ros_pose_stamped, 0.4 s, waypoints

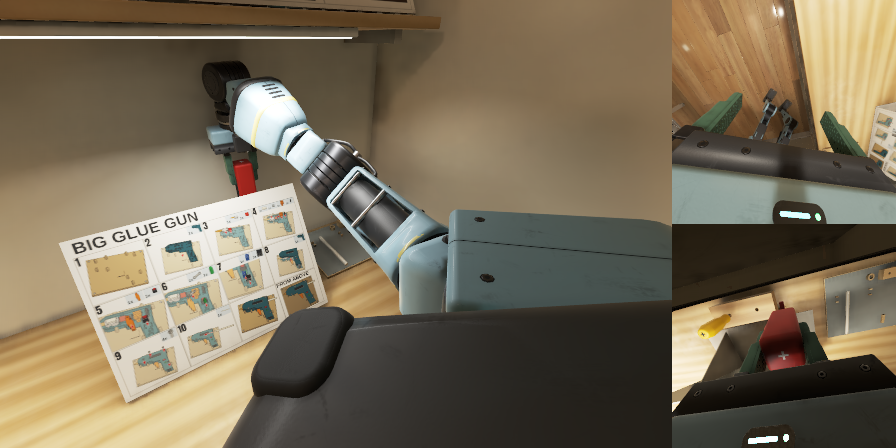R 568 -598 266, 5 -3 -100, -61 -79 -1, 42. L 456 252 330, 0 -1 -100, 41 -91 0, 110. Base. Head -70 34. Camera 147 -84 544, 28 -78 -55, -94 -34 0
right_pose: {position: {x: 0.5677, y: -0.5984, z: 0.2662}, orientation: {x: 0.946, y: -0.323, z: 0.030, w: 0.006}}
right_gripper: {position: 0.0418}
left_pose: {position: {x: 0.4562, y: 0.2519, z: 0.3300}, orientation: {x: 0.978, y: 0.210, z: -0.001, w: 0.003}}
left_gripper: {position: 0.1100}
base: {forward: 0.0000, left: 0.0000, turn_left: 0.000}
head: {pan: -1.226, tilt: 0.585}

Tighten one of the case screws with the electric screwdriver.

right_pose: {position: {x: 0.4590, y: -0.6935, z: 0.2428}, orientation: {x: 0.946, y: -0.323, z: 0.029, w: 0.006}}
right_gripper: {position: 0.0318}
left_pose: {position: {x: 0.4561, y: 0.2522, z: 0.3297}, orientation: {x: 0.978, y: 0.210, z: -0.001, w: 0.002}}
head: {pan: -1.225, tilt: 0.585}
